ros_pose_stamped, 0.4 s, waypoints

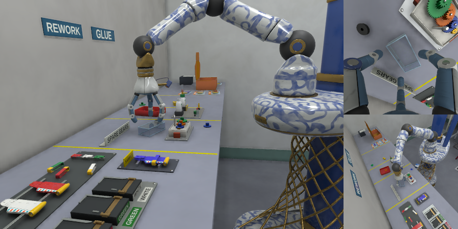R 579 -146 60, 0 0 -100, 37 93 0, 87, tips 0 -52 146, 44 26 146, -45 26 147. Base. Camera 746 699 282, -28 -93 -25, -95 30 -4
pose: {position: {x: 0.5787, y: -0.1464, z: 0.0601}, orientation: {x: 0.188, y: 0.982, z: 0.000, w: 0.002}}
gripper: {position: 0.0874}
thumb: {thumb_x: 0.0000, thumb_y: -0.0520, thumb_z: 0.1462}
index: {index_x: 0.0445, index_y: 0.0257, index_z: 0.1463}
middle: {middle_x: -0.0448, middle_y: 0.0259, middle_z: 0.1466}
base: {forward: 0.0000, left: 0.0000, turn_left: 0.000}

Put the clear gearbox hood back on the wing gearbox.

pose: {position: {x: 0.5792, y: -0.1453, z: 0.0281}, orientation: {x: 0.188, y: 0.982, z: 0.000, w: 0.002}}
gripper: {position: 0.0879}
thumb: {thumb_x: 0.0000, thumb_y: -0.0515, thumb_z: 0.1463}
index: {index_x: 0.0446, index_y: 0.0258, index_z: 0.1463}
middle: {middle_x: -0.0448, middle_y: 0.0259, middle_z: 0.1465}
